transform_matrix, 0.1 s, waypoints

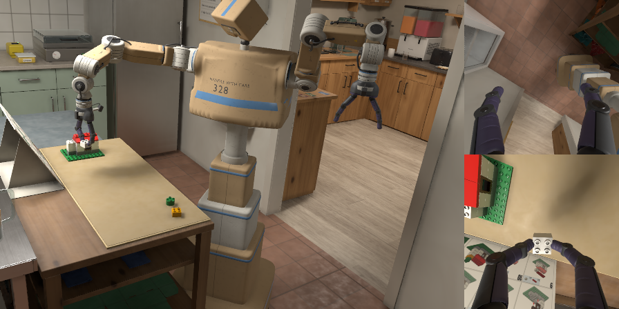R 397 -523 143, 0 0 -100, 37 93 0, 24, tips 0 -20 145, 0 22 145. L 300 500 382, 0 0 -100, 0 -100 0, 126, tips 0 75 146, 0 -74 147. Base. Camera 1842 453 831, -89 -23 -38, -28 96 9
right matrix: -0.929 0.371 -0.003 0.397 0.371 0.929 0.004 -0.523 0.004 0.002 -1.000 0.143; gripper: 0.024; thumb: 0.000 -0.020 0.145; index: 0.000 0.022 0.145
left matrix: 1.000 0.000 -0.002 0.300 0.000 -1.000 0.000 0.500 -0.002 0.000 -1.000 0.382; gripper: 0.126; thumb: 0.000 0.075 0.146; index: 0.000 -0.074 0.147
base: 0.000 0.000 0.000

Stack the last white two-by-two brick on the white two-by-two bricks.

right matrix: -0.894 0.449 -0.004 0.380 0.449 0.894 -0.003 -0.584 0.002 -0.005 -1.000 0.156; gripper: 0.011; thumb: 0.000 0.010 0.129; index: 0.000 -0.022 0.120
left matrix: 1.000 0.000 -0.001 0.300 0.000 -1.000 0.000 0.501 -0.001 0.000 -1.000 0.383
